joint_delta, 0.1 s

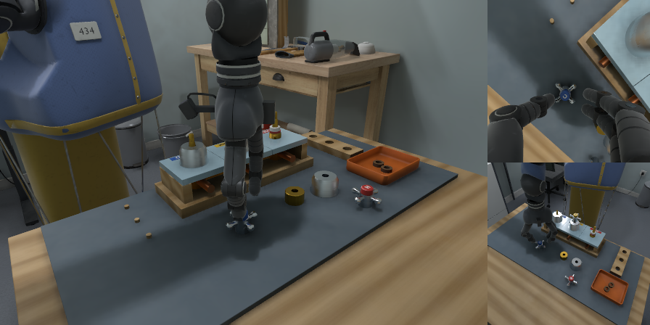R joints 119 38 -124 115 -67 14 51, 694 -210 893, -1 0 -100, -39 92 1, 49, tips 0 -36 176, 15 35 178, -15 35 178. Torso joints 597. Camera 941 -592 1165, -48 76 -43, 85 52 -3

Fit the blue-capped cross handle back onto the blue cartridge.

R498501500503502493502499t500501500i500500500m500500500
